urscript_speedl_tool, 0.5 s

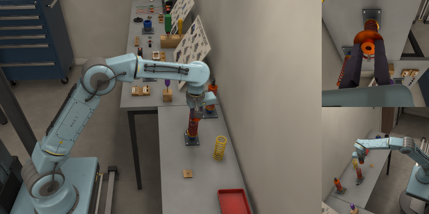R 119 701 734, 1 100 -1, -97 1 -25, 19. Camera 918, -1 67 74, 100 1 0

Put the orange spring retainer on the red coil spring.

speedl(in_tool([-0.099, -0.033, -0.044, -0.01, -0.01, -0.20]), a=5)
rq_move(255)
